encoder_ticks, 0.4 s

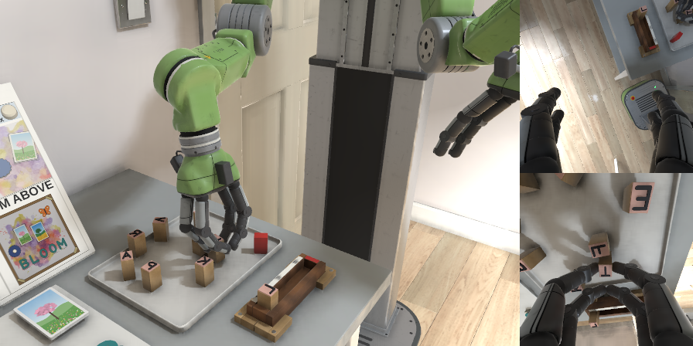R joints -16 -11 48 57 160 103 0, 487 -26 45, 7 25 -97, -96 29 0, 14, tips 18 -16 146, 18 15 146, -18 7 144, -18 -8 144. L joints 36 -33 55 105 126 160 144, 365 323 209, 26 -14 -96, -47 -88 0, 126, tips 18 74 147, 18 -74 147, -18 -74 147, -18 74 147. Torso joints 798. Camera 1004 335 485, -78 -44 -45, -50 87 0
1868,1919,2591,2698,3871,3224,2048,14,18,-16,146,18,15,146,-18,7,144,-18,-8,144,2459,1667,2669,3241,3486,3871,3687,126,18,74,147,18,-74,147,-18,-74,147,-18,74,147,798

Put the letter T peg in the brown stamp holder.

1867,1903,2634,2714,3840,3287,2011,0,18,5,136,18,-15,130,-18,-18,130,-18,17,130,2459,1667,2669,3241,3486,3871,3687,126,18,74,147,18,-74,147,-18,-74,147,-18,74,147,798
